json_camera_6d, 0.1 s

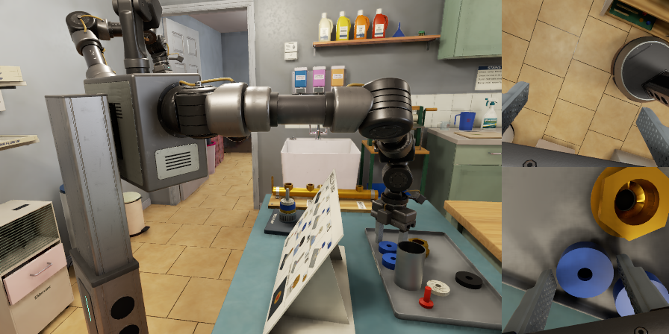R 403 224 866, 3 96 27, 46 23 -86, 62. L -362 -334 1343, 23 94 25, -4 27 -96, 110. Base. Camera 490, -3 -96 -27
{"right": {"position": [0.403, 0.224, 0.866], "rotation": [0.887, -0.152, 0.435, 0.460, 0.228, -0.858], "gripper": 0.062}, "left": {"position": [-0.362, -0.334, 1.343], "rotation": [0.973, -0.211, -0.099, -0.040, 0.270, -0.962], "gripper": 0.110}, "base": [0.000, 0.000, 0.000]}

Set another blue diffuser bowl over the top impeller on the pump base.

{"right": {"position": [0.403, 0.233, 0.868], "rotation": [0.887, -0.155, 0.435, 0.461, 0.229, -0.858], "gripper": 0.062}, "left": {"position": [-0.363, -0.334, 1.342], "rotation": [0.972, -0.211, -0.099, -0.040, 0.270, -0.962], "gripper": 0.110}, "base": [0.000, 0.000, 0.000]}
